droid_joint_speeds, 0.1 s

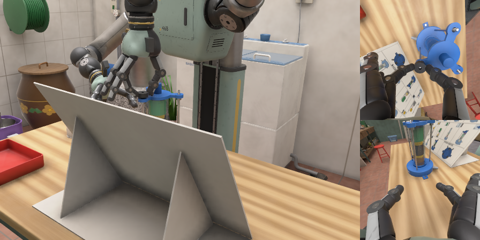R joints 35 38 -53 117 -43 -1 140, 433 92 95, 6 94 -35, 100 -6 0, 70, tips 0 -45 145, 23 101 130, 0 43 147, -23 102 129. L joints -39 135 43 109 -72 29 132, 501 310 208, 0 0 -100, -98 21 0, 21, tips 0 20 144, 23 -90 139, 0 -18 146, -23 -87 140. Torso joints 647. Camera 969 977 438, -62 -70 -35, -75 66 2

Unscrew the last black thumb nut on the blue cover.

[0.00, 0.00, 0.00, 0.00, 0.00, 0.00, 0.00, 0.44, 0.000, 0.000, 0.000, 0.000, 0.000, 0.000, 0.000, 0.000, 0.000, 0.000, 0.000, 0.000, -0.07, -0.05, 0.12, 0.00, -0.10, -0.05, 1.70, 0.94, 0.000, 0.060, 0.010, 0.000, -0.016, -0.008, 0.000, -0.092, 0.021, 0.000, -0.016, -0.011, 0.000]
